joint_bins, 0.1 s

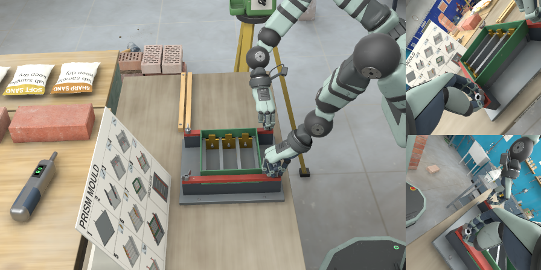R joints 134 15 9 104 -25 -35 -88, 452 -101 83, 1 2 -100, -14 99 2, 7, tips 13 28 104, 19 51 106, 5 45 104, -8 36 47. L joints 142 7 33 132 35 20 15, 446 108 83, 0 -1 -100, -100 2 0, 8, tips 12 -28 104, 21 -50 105, 5 -47 105, -8 -36 47. Torso joints 722. Base. Camera 582 1163 1065, 4 -78 -63, -100 -1 -5

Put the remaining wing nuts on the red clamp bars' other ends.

128 128 128 128 128 128 128 0 128 128 128 128 128 128 128 128 128 128 128 128 131 135 109 125 91 120 75 0 128 128 128 128 128 128 128 128 128 128 128 128 128 128 128 128
